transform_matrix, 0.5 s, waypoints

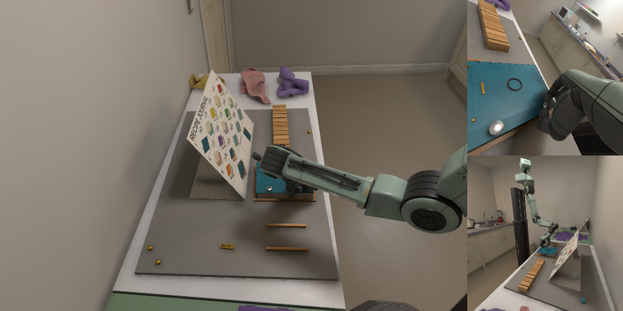R 426 -305 45, -2 -2 -100, -73 -68 3, 5, tips 23 38 128, 25 70 131, 8 54 75, -13 51 67. Base. Camera 499 372 817, 15 -73 -67, -99 -12 -8
matrix: 0.679 -0.734 -0.021 0.426 -0.734 -0.679 -0.024 -0.305 0.004 0.032 -0.999 0.045; gripper: 0.005; thumb: 0.023 0.038 0.128; index: 0.025 0.070 0.131; middle: 0.008 0.054 0.075; ring: -0.013 0.051 0.067
base: 0.000 0.000 0.000

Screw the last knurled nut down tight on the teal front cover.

matrix: 0.680 -0.733 -0.020 0.426 -0.733 -0.680 -0.023 -0.305 0.003 0.030 -1.000 0.045; gripper: 0.016; thumb: 0.022 0.033 0.128; index: 0.023 0.081 0.130; middle: 0.008 0.051 0.085; ring: -0.013 0.050 0.074
